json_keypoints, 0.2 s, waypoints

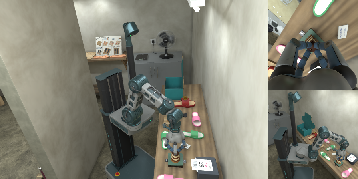R 541 -39 90, 1 -1 -100, 78 63 0, 21, tips 0 -20 156, 16 0 158, 0 20 156, -26 0 158. Base. Camera 1125 -752 1073, -69 53 -50, 65 75 -11
{"arm": {"points": [540.2, -38.4, 209.6, 525.2, -51.9, 89.5, 556.8, -26.1, 89.6], "thumb": [0.0, -20.0, 155.7], "index": [16.1, 0.0, 157.8], "middle": [0.0, 19.9, 156.3], "ring": [-26.4, 0.0, 157.8]}, "base": [0.0, 0.0, 0.000]}

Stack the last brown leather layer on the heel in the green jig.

{"arm": {"points": [540.2, -38.4, 203.5, 531.0, -47.2, 83.4, 551.1, -30.8, 83.5], "thumb": [0.0, -6.3, 148.9], "index": [-10.8, 0.0, 140.1], "middle": [0.0, -4.1, 142.3], "ring": [1.6, 0.0, 142.8]}}
